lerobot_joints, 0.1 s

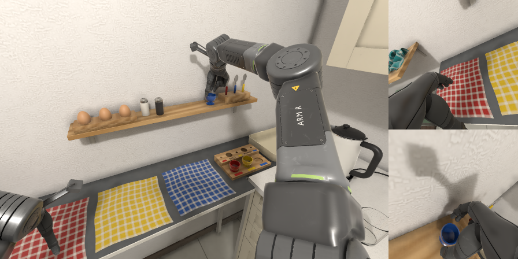R joints -34 126 18 51 101 -61 64, 503 -697 361, 25 7 -97, 26 -96 0, 64, tips 15 7 125, 23 86 126, 7 87 125, -10 40 66, -21 39 60. L joints 53 4 -49 95 15 -102 51, 512 -17 135, 0 0 -100, -100 0 0, 96, tips 15 12 123, 21 -106 124, 4 -106 125, -13 -107 122, -28 -104 102. Torso joints 387. Base. Head -49 30. Camera 52 -72 603, 57 -65 -50, -75 -66 0
{"right_j1.pos": -34.1, "right_j2.pos": 126.0, "right_j3.pos": 18.5, "right_j4.pos": 51.0, "right_j5.pos": 101.1, "right_j6.pos": -61.2, "right_j7.pos": 64.1, "right_grip.pos": 67, "right_thumb_x.pos": 15.3, "right_thumb_y.pos": 7.2, "right_thumb_z.pos": 124.7, "right_index_x.pos": 23.5, "right_index_y.pos": 86.2, "right_index_z.pos": 125.7, "right_middle_x.pos": 6.6, "right_middle_y.pos": 87.1, "right_middle_z.pos": 125.4, "right_ring_x.pos": -10.2, "right_ring_y.pos": 40.4, "right_ring_z.pos": 66.0, "right_little_x.pos": -21.4, "right_little_y.pos": 38.9, "right_little_z.pos": 59.6, "left_j1.pos": 52.8, "left_j2.pos": 3.7, "left_j3.pos": -48.9, "left_j4.pos": 94.9, "left_j5.pos": 14.6, "left_j6.pos": -102.3, "left_j7.pos": 50.7, "left_grip.pos": 100, "left_thumb_x.pos": 15.0, "left_thumb_y.pos": 12.0, "left_thumb_z.pos": 123.1, "left_index_x.pos": 21.1, "left_index_y.pos": -105.6, "left_index_z.pos": 124.2, "left_middle_x.pos": 4.0, "left_middle_y.pos": -106.2, "left_middle_z.pos": 125.3, "left_ring_x.pos": -12.6, "left_ring_y.pos": -106.9, "left_ring_z.pos": 121.5, "left_little_x.pos": -28.1, "left_little_y.pos": -104.4, "left_little_z.pos": 102.2, "t1.pos": 387.2, "forward.pos": 0.0, "left.pos": 0.0, "turn_left.pos": 0.0, "pan.pos": -48.8, "tilt.pos": 29.8}

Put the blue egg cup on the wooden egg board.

{"right_j1.pos": -34.0, "right_j2.pos": 125.6, "right_j3.pos": 18.2, "right_j4.pos": 51.6, "right_j5.pos": 100.7, "right_j6.pos": -60.8, "right_j7.pos": 64.5, "right_grip.pos": 67, "right_thumb_x.pos": 15.3, "right_thumb_y.pos": 6.9, "right_thumb_z.pos": 124.7, "right_index_x.pos": 23.4, "right_index_y.pos": 85.6, "right_index_z.pos": 125.7, "right_middle_x.pos": 6.6, "right_middle_y.pos": 86.4, "right_middle_z.pos": 125.4, "right_ring_x.pos": -10.2, "right_ring_y.pos": 40.5, "right_ring_z.pos": 66.2, "right_little_x.pos": -21.4, "right_little_y.pos": 39.3, "right_little_z.pos": 59.0, "left_j1.pos": 52.8, "left_j2.pos": 3.7, "left_j3.pos": -48.9, "left_j4.pos": 94.9, "left_j5.pos": 14.6, "left_j6.pos": -102.3, "left_j7.pos": 50.7, "left_grip.pos": 100, "left_thumb_x.pos": 15.0, "left_thumb_y.pos": 11.9, "left_thumb_z.pos": 123.1, "left_index_x.pos": 21.1, "left_index_y.pos": -105.6, "left_index_z.pos": 124.2, "left_middle_x.pos": 4.0, "left_middle_y.pos": -106.2, "left_middle_z.pos": 125.3, "left_ring_x.pos": -12.6, "left_ring_y.pos": -106.9, "left_ring_z.pos": 121.5, "left_little_x.pos": -28.1, "left_little_y.pos": -104.4, "left_little_z.pos": 102.2, "t1.pos": 387.2, "forward.pos": 0.0, "left.pos": 0.0, "turn_left.pos": 0.0, "pan.pos": -48.7, "tilt.pos": 29.8}
